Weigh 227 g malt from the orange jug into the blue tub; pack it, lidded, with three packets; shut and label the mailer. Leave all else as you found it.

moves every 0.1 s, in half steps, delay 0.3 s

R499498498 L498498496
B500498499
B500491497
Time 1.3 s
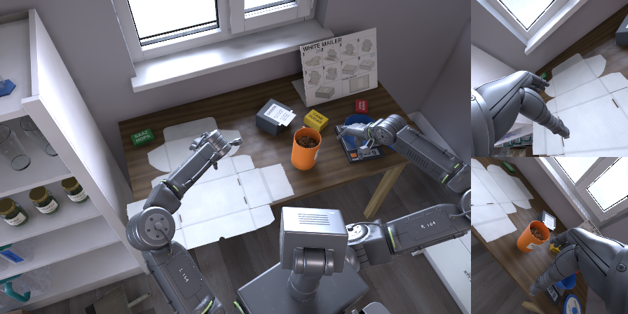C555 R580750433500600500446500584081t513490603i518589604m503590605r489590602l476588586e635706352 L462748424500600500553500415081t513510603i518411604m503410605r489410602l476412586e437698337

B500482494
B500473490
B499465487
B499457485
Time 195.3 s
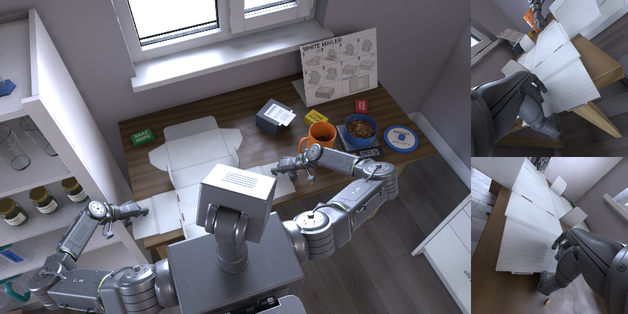C555 R529815444489599503403489520031t511509591i513568591m506536562r491533555l482533550e590734389 L391816400510599507416512446029t513490591i513433590m505464562r492466556l482467550e365746319

R489466494501502506500t506507498 L506468499501500497500t501497499
R487452491502500510500t506507497 L511454499506500493500t501496499i500500499
R482442491502500514500t506507497 L516440501508500488500
R478444490503500516500t506507496 L520438504508500485500t502495498
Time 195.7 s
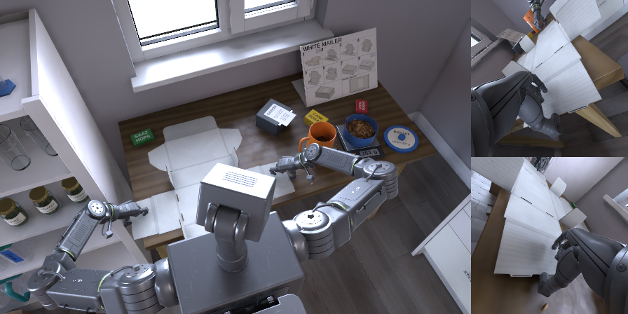C555 R528814444489599502403488520032t511507592i513568591m506536562r491533555l482533550e590733389 L391815400510599507416512447030t512491591i513432592m505464562r492466556l482467550e364745319

R478452490502500514500 L521444503507500486500
R481470491t506505497 L517464503t503496498
R489488494501500506500 L507486501502500495500
R502512499 L494510496
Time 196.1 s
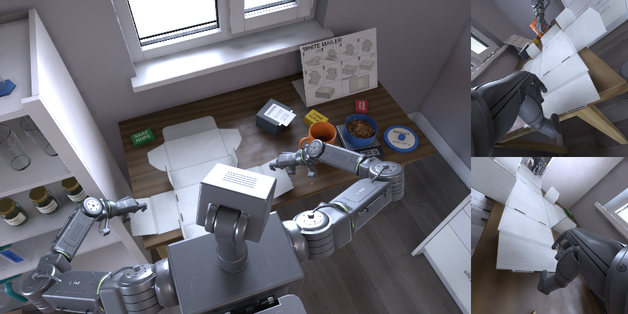C555 R527805443482598504404482520029t512511591i513568591m506536562r491533555l482533550e593730386 L392806400515598510417518447029t512490591i513432591m505464562r492466556l482467550e362742316

R514532502t503499499 L481530493
R524552504t502498500e487520510 L473548488t502500500
R527562505t502497500 L468558488502500499500
R521560503500502500500t501497500 L475558489t502501500
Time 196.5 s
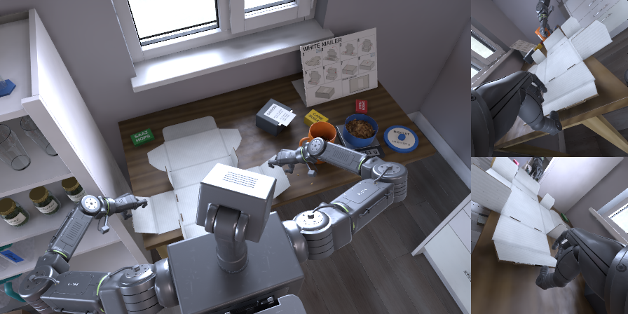C555 R525801443478597505404478519024t515516589i513568591m506536562r491533555l482533550e594729385 L394802401518598512418522448026t513487590i513432591m505464562r492466556l482467550e362742315

R512548501t500497500 L486548493t501501500
R506528499t498497501 L496530495t499502500
Rt497498501
Rt497499500 Lt498502500
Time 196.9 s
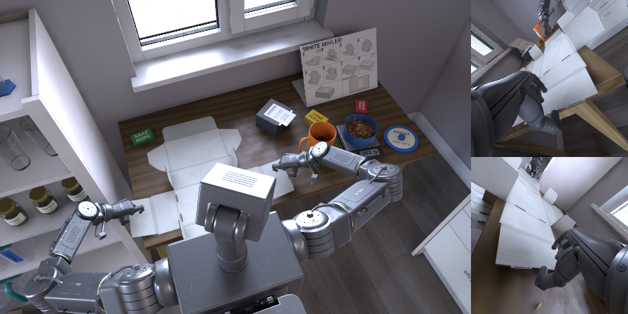C555 R529811445478597504405477519026t517514590i513568591m506536562r491533555l482533550e592733387 L389811399519597512418523448026t515487590i513432591m505464562r492466556l482467550e364745316

R501500497
Lt499501500
hold
L499498498
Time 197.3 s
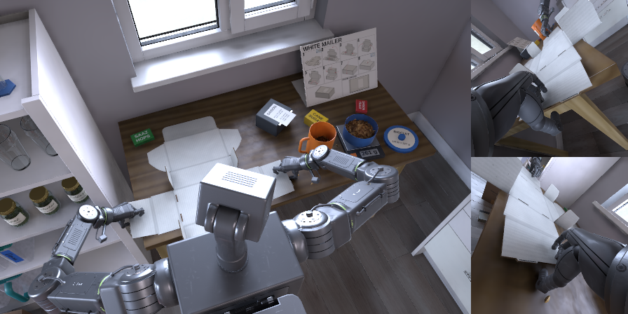C555 R530814445478597505405477520028t514511591i513568591m506536562r491533555l482533550e591735387 L388815399519597513418523448028t514488590i513432591m505464562r492466556l482467550e365747316

hold
hold
L499498498
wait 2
R489500496 L509500500e499496507
R480500494 L520500504
R470498492 L527496505
R470492492501498502500 L529490506501500497500
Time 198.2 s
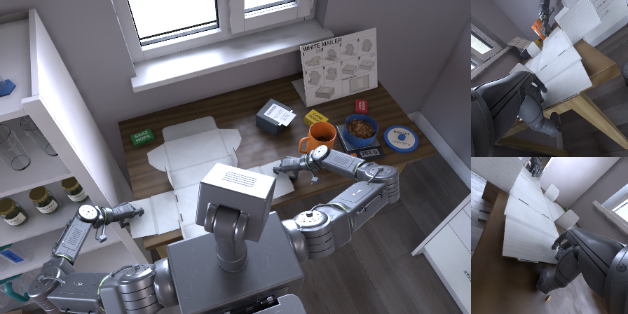C555 R530814444478597505405477520028t513511590i513568591m506536562r491533555l482533550e591735387 L388814399519597513418523448029t513489590i513432591m505464562r492466556l482467550e365747316

R477478493503498505500 L521474503504500494500
R482460495502496510500 L515456504507500490500
R484444494504492518500 L515440504509504482500
R481432491504488527500e512504483 L521434503515506475500
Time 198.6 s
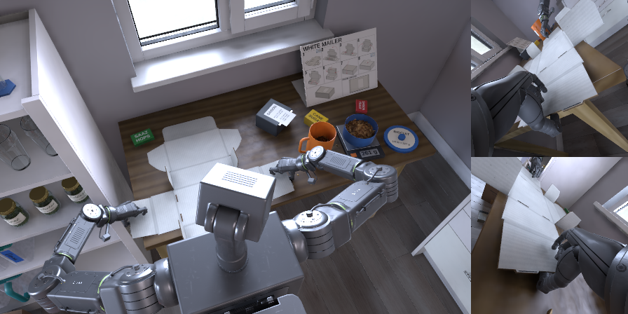C555 R526814444478597505405477520028t513511590i513568591m506536562r491533555l482533550e590735387 L392814400519597513418523448029t513489590i513432591m505464562r492466556l482467550e365747317

R474430486504480533500e508516483 L529432506518510472500
R467432482503474534500e499524489 L536434507516510473500
R457438478502468523500 L548440509508514485500
R446444474501462506500 L559446512499516498500
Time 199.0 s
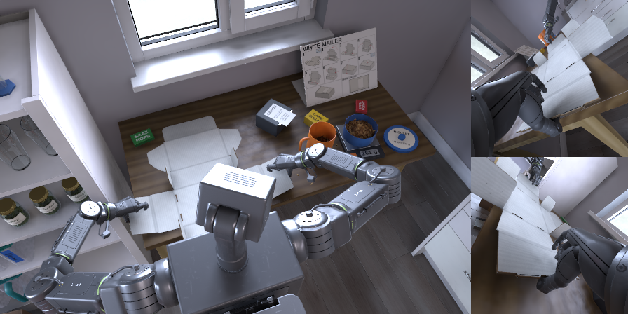C555 R523806443469595505406468515028t513511590i513568591m506536562r491533555l482533550e592734386 L395805401528594517419533451029t513489590i513432591m505464562r492466556l482467550e364746315

R436450470501456484500 L568450514491518518500t501499500
R428454468504456465500 L575454518485518534500e497466559
R419456467507468448500 L585456522478512548500
R410456467511484438500 L591458526476506557500
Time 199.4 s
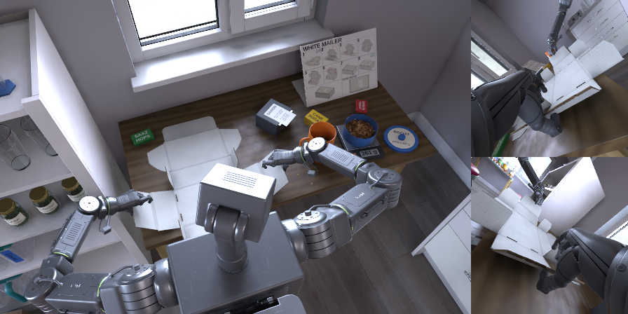C555 R515795439455589500411455499029t513511590i513568591m506536562r491533555l482533550e592737385 L403795403539590520420544459029t513489591i513432591m505464562r492466556l482467550e364745316

R402460469513496437500 L598462530478502557500
R394466467513502443500 L603470532481500553500
R392478466513502452500 L604480533483498545500
R392488466510502460500e395482569 L603490532486498537500e565480615
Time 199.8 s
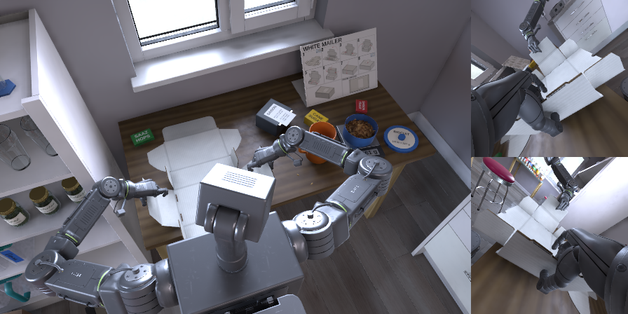C555 R503788434481598495404480478029t513511590i513568591m506536562r491533555l482533550e585733394 L416787406517598506409518463029t513489591i513432591m505464562r492466556l482467550e364739328

R404498470507502472500e402488554 L592500528490498527500t499500500
R422502474505502482500 L576504522495498518500
R451504481504500489500t500501500 L549504510
R480500490501500497500 L521498501501500502500t499499499
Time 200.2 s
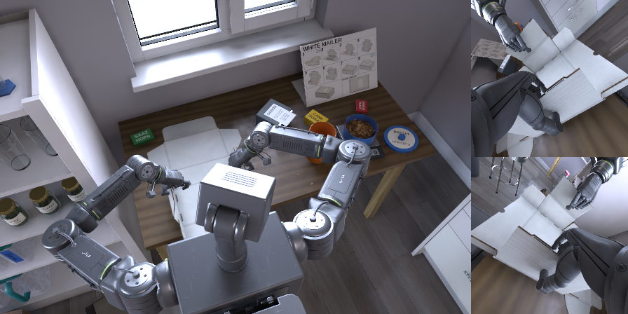C555 R486784429512599502403512478029t513511591i513568591m506536562r491533555l482533550e570729406 L433784412488599495408487462029t514489591i513432591m505464562r492466556l482467550e372735348

R521496503499500507500l500499500 L480494490503500492500
R558490515496500520500 L442490479507500481500t499498499
R599486527495500531500 L403488466512500470500
R624482535492500539500 L375482459515500462500l500501500
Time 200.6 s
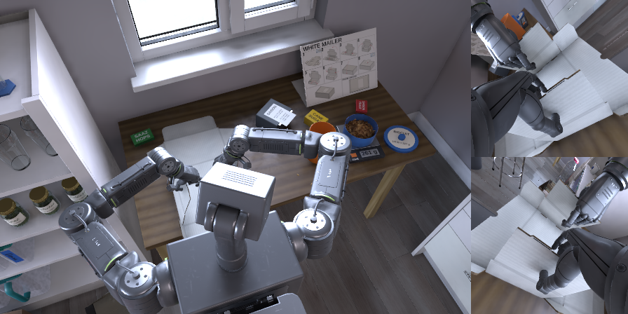C555 R476784426520598505405521479029t513510591i513568591m506536562r491533555l482533550e559728411 L442785415480598492410479462030t513490591i513432591m505464562r492466556l482467550e379734357

R635470539491500542500 L367472456516500459500
R628460538493500541500 L373458460515500462500t501500500
R598450530494500529500 L402450470512500474500t501501500e465476419
R564450519 L435448479l500499500e479472455
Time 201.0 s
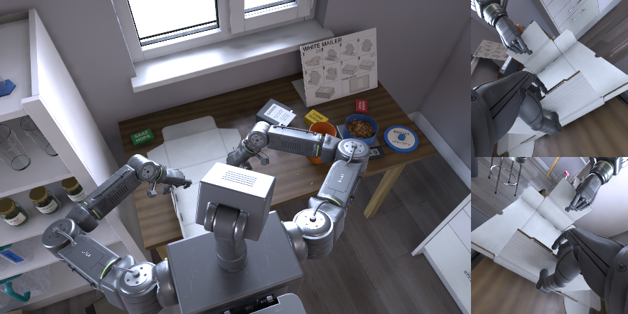C555 R489783430505600501403505478028t513511591i513568591m506536562r491533555l482532550e575729404 L429783411495600498408495462028t512488590i513432591m505464562r492466556l482467550e369735343

R533462509 L466462489
L486480493499500498500
hold
hold
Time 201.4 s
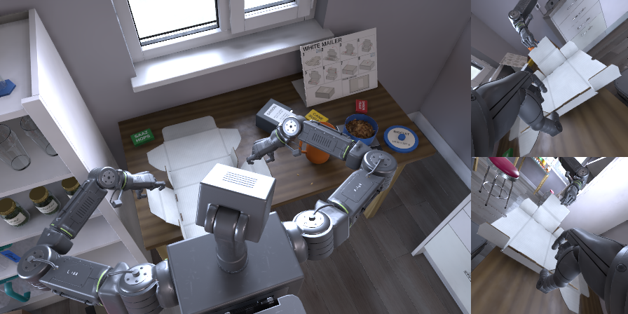C555 R506775435486599498403486478028t513511591i513568591m506536562r491533555l482532550e588727393 L412775405512599506408513462028t513489590i513432591m505464562r492466556l482468550e361732326

hold
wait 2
R499500498 L502500499
hold
hold
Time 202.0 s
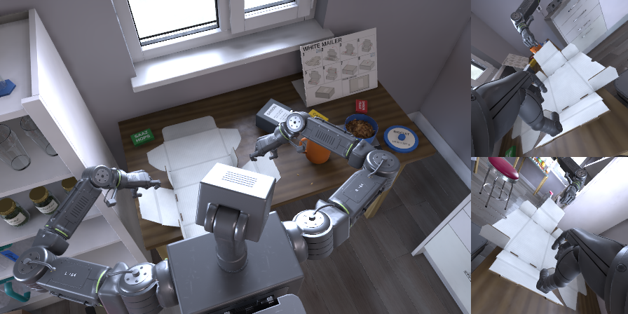C555 R508773436486599497403486478028t513512591i513568591m506536562r491533555l482532550e588726393 L410773405513599506409514462028t513489590i513432591m505464562r492466556l482467550e361731325

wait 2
Lt501502503i500498504m500500503r500500501
Lt503507509i501491511m499498517r499502511l501502505
Lt500514513i502483513m498480536r498491533l500500522
Lt497517510i503483508m498454538r497460545l497479539
Lt499514504i504491501m499455524r498445534l493450532
Lt499508500i503497500m500469507r500459514l494450514
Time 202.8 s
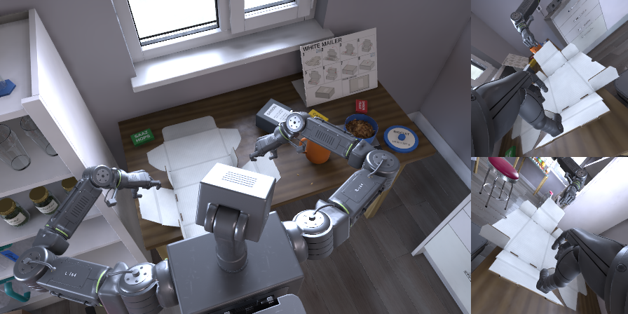C555 R508773436486599497403486478028t513512591i513568591m506536562r491533555l482532550e588726393 L410773405513599506409514462036t515493597i513425600m505464573r492468562l483468553e361731325

Lm500484500r501481500l497469498
Lr500490498l500490496
Rt500499500 Ll500493496
Rt501498503i500502504m500500503r500500501
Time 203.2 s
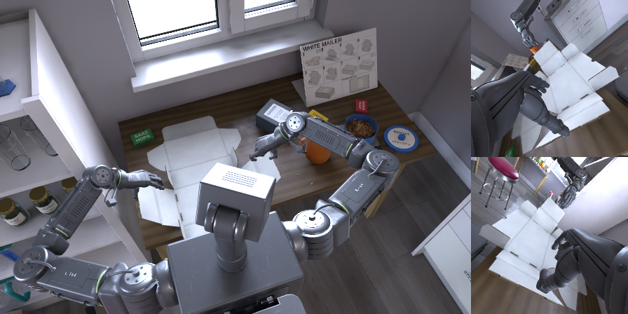C555 R508773436486599497403486478028t513512591i513568591m506536562r491533555l482532550e588726393 L410773405513599506409514462081t513510604i517412605m503417606r490418604l477422590e361731325

Rt501493510i500509511m499503517r500499512l501499503
Rt501486512i502516512m498520535r499509533l501501522
Rt498483509i503515508m498547538r496539545l497521539
Rt500486503i504511502m499545524r498554533l493549533
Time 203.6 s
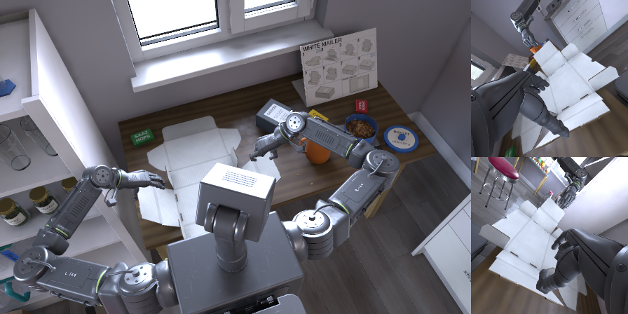C555 R508773436486599497403486478030t514510592i513570594m506536564r492533556l482532550e588726393 L410773405513599506409514462081t513510603i517411604m503410605r489410602l477415587e361731325

Ri503505500m500533508r499547513l492551515
Rt500497500m500515500r501523500l497531499
Rt499498500r501509498l501513495
Rl501506497
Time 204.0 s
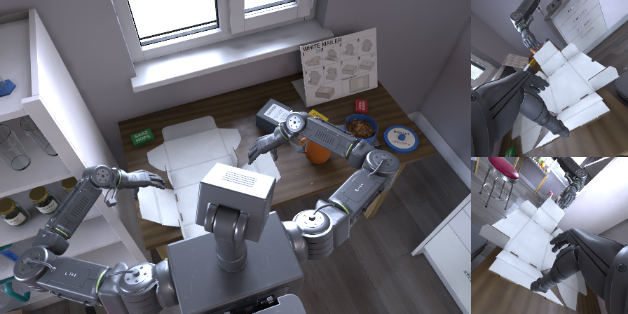C555 R508773436486599497403486478079t513492603i516588604m503579606r489574604l478564592e588726393 L410773405513599506409514462081t513510603i517411604m503410605r489410602l477415587e361731325

R496500502t499510501i500495501m500495499r500496500l501486503 L513500500
R490502507502500499500t500512501i500489501m500489500r500489500l500491504 L539502508499500503500
R481502516504500498500t500512501i500488501m500488500r500488500l500496502e479500521 L572506517498502505500
R472504526505498497500t500511500i500488500m500488500r500489500l500498501 L603508527499504507500
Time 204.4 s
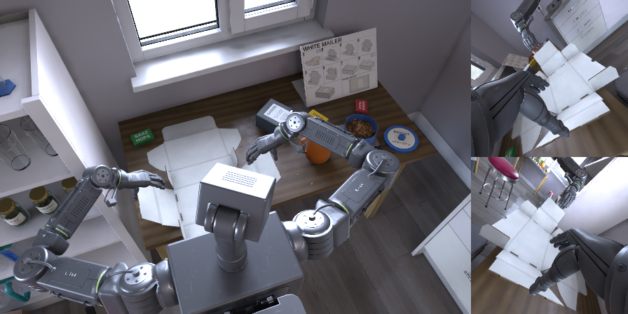C555 R508773436486599497403486478081t513490603i517589604m503589605r490589602l477585587e588726393 L410773405513599506409514462081t513510603i517411604m503410605r489410602l477415587e361731325

R465506534507498497500t500512500i500488500m500488500r500488500l500491501 L625510532497504508500
R457508540506496495500t500512500i500489500m500488500r500488500l500486501 L638512535497504508500
R452508544508496494500t500511500i500488500m500488500r500488500l500489500 L642512535497504508500
R449508548509496496500t500502500i500499500m500499500r500495500l500497500 L643514533497504508500e571510606
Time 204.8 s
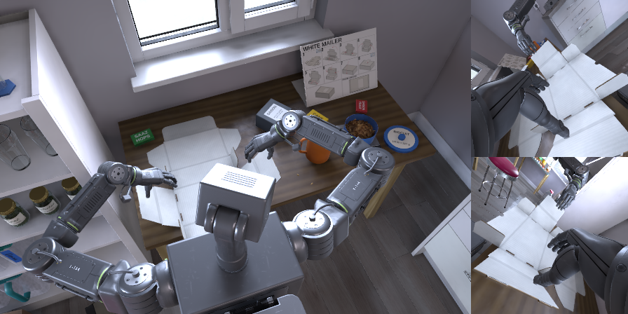C555 R504773439487599499403487478056t513505605i517574605m503574605r490575602l477575591e586727396 L423774408510599504408511463081t513510603i517411604m503410605r489410602l477415587e363733332

R449508548509496496500t500507499i500496500m500499500r500495500l500498500 L633528531499504507500e575512595
R448506549509496496500t500501500i500497500m500497500 L614558527501502506500
R449510546509496496500t500501500i500497500m500498500 L588592523
R448518544506496495500t500506499i500495499m500496499 L563618517501500502500
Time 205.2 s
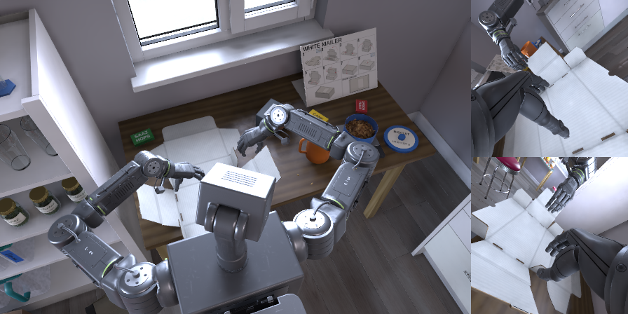C555 R496775447490599503404491475036t513515605i517564606m503564605r490563602l477563592e577728402 L447777415505600501406505465081t513510603i517411604m503410605r489410602l477415587e373736349

R453528537499498494500t500501500i500499500m500499500 L543624511
R466542527492498493500t500505499i500497499m500498499 L529612506
R478548515486500493500t500498500i500501500m500499500e433514522 L521592503
R486550504483500492500 L513570500
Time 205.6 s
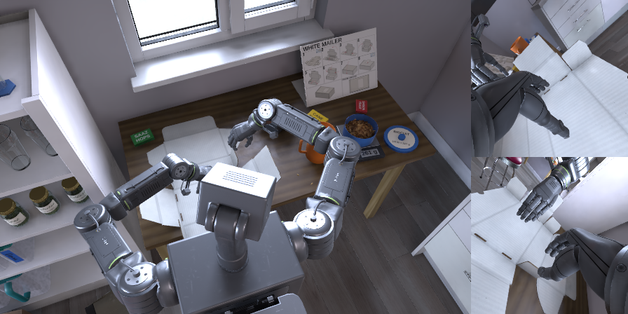C555 R488778456493600506404495472027t513520604i517559605m503561605r490560602l476562592e565730409 L462792419502600501406502466081t513510603i517411604m503410605r489410602l477415587e385742360

R494542501484500494500 L506552499
R495532498489500494500 L501542497
R497520497492500497500 L499532498e509510500
R498510496 L499520498
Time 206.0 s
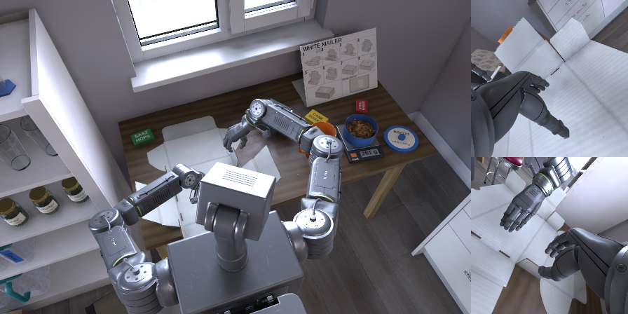C555 R484786459497600497404496472027t513520604i517559605m503560605r490560602l476562592e554733412 L466808420502600501406502466081t513510603i517411604m503410605r489410602l477415587e392750361

hold
hold
hold
hold
